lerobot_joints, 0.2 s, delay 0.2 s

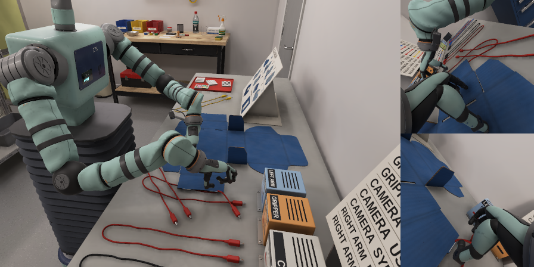R joints 26 26 -4 95 48 -73 21, 581 -262 30, 22 3 -97, 95 23 22, 25, tips 13 13 91, 13 65 92, 5 36 62. L joints 56 10 -49 78 77 -74 3, 465 -111 13, 0 -3 -100, -23 97 -3, 53, tips 13 8 104, 13 -78 106, 5 -36 62. Torso joints 270. Base. Camera 584 -822 532, -11 86 -50, 99 13 1
{"right_j1.pos": 26.5, "right_j2.pos": 26.4, "right_j3.pos": -4.2, "right_j4.pos": 95.2, "right_j5.pos": 48.3, "right_j6.pos": -73.4, "right_j7.pos": 21.0, "right_grip.pos": 31, "right_thumb_x.pos": 13.4, "right_thumb_y.pos": 13.3, "right_thumb_z.pos": 90.6, "right_index_x.pos": 13.2, "right_index_y.pos": 65.3, "right_index_z.pos": 91.6, "right_middle_x.pos": 5.4, "right_middle_y.pos": 36.2, "right_middle_z.pos": 62.2, "left_j1.pos": 55.5, "left_j2.pos": 10.4, "left_j3.pos": -48.5, "left_j4.pos": 77.8, "left_j5.pos": 76.8, "left_j6.pos": -74.4, "left_j7.pos": 3.0, "left_grip.pos": 66, "left_thumb_x.pos": 13.0, "left_thumb_y.pos": 8.5, "left_thumb_z.pos": 103.6, "left_index_x.pos": 12.7, "left_index_y.pos": -77.9, "left_index_z.pos": 106.2, "left_middle_x.pos": 5.3, "left_middle_y.pos": -36.3, "left_middle_z.pos": 61.9, "t1.pos": 270.5, "forward.pos": 0.0, "left.pos": 0.0, "turn_left.pos": 0.0}

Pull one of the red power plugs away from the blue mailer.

{"right_j1.pos": 25.2, "right_j2.pos": 24.1, "right_j3.pos": -5.0, "right_j4.pos": 94.1, "right_j5.pos": 43.8, "right_j6.pos": -70.7, "right_j7.pos": 22.8, "right_grip.pos": 30, "right_thumb_x.pos": 13.5, "right_thumb_y.pos": 12.9, "right_thumb_z.pos": 91.0, "right_index_x.pos": 13.2, "right_index_y.pos": 65.8, "right_index_z.pos": 91.7, "right_middle_x.pos": 5.5, "right_middle_y.pos": 36.2, "right_middle_z.pos": 62.3, "left_j1.pos": 55.3, "left_j2.pos": 9.5, "left_j3.pos": -49.0, "left_j4.pos": 74.9, "left_j5.pos": 76.0, "left_j6.pos": -73.4, "left_j7.pos": 1.5, "left_grip.pos": 63, "left_thumb_x.pos": 13.0, "left_thumb_y.pos": 7.7, "left_thumb_z.pos": 103.7, "left_index_x.pos": 11.9, "left_index_y.pos": -76.2, "left_index_z.pos": 106.3, "left_middle_x.pos": 5.3, "left_middle_y.pos": -36.3, "left_middle_z.pos": 62.0, "t1.pos": 269.8, "forward.pos": 0.0, "left.pos": 0.0, "turn_left.pos": 0.0}
